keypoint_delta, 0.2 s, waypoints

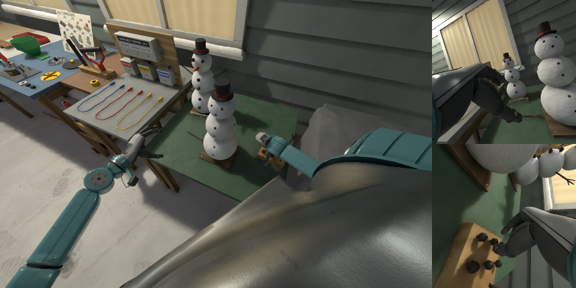R 267 629 462, 47 82 31, -55 0 83, 18, tips 15 23 124, 15 70 125, 7 44 75. L -225 463 340, 54 65 54, 3 62 -78, 85, tips 15 3 125, 21 -97 125, 4 -96 125. Base. Head -33 54. Camera 701, 0 81 59, 100 0 0

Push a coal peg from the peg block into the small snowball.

R502507501502499501502499501i500500500m500500500 L500500500500503496500497503t499500500i500499500m500500500 B500500500 E501500
